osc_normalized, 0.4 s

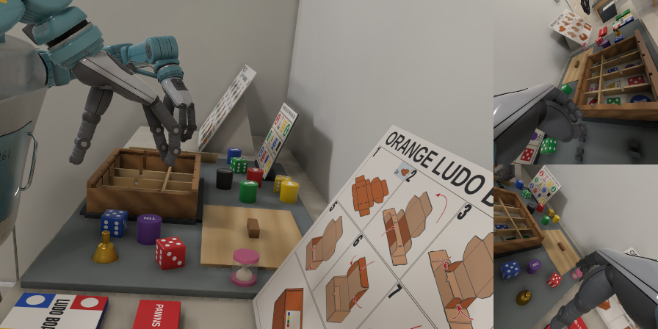R 455 -322 184, 0 0 -100, 94 34 0, 96, tips 15 -12 123, 21 106 124, 4 106 125. L 493 165 110, -1 -1 -100, -66 75 0, 13, tips 15 -33 124, 21 -61 125, 4 -61 125. Base. Camera 557 -915 347, 10 96 -26, 99 -8 10

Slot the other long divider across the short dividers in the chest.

[0.000, 0.000, 0.000, 0.000, 0.000, 0.000, -1.00, 0.000, 0.000, 0.000, 0.000, 0.000, 0.000, 0.000, 0.000, 0.000, 0.028, 0.528, -0.062, 0.007, -0.013, -0.717, 0.73, 0.000, 0.000, 0.000, 0.000, 0.000, 0.000, 0.000, 0.000, 0.000, 0.000, 0.000, 0.000]
